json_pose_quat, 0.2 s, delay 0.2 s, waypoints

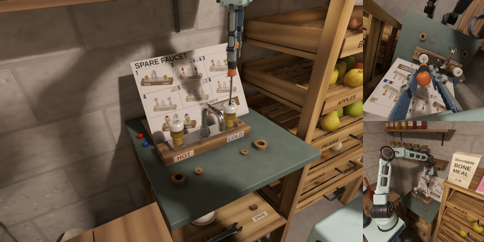R 528 -36 302, 1 0 -100, -59 81 -1, 31. Base. Camera 24 357 474, 78 -32 -54, -43 -90 -8
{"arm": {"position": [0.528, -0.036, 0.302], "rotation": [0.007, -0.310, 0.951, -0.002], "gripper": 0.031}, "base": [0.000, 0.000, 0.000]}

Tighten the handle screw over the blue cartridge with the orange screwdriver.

{"arm": {"position": [0.530, -0.036, 0.310], "rotation": [0.008, -0.530, 0.848, -0.006], "gripper": 0.000}}
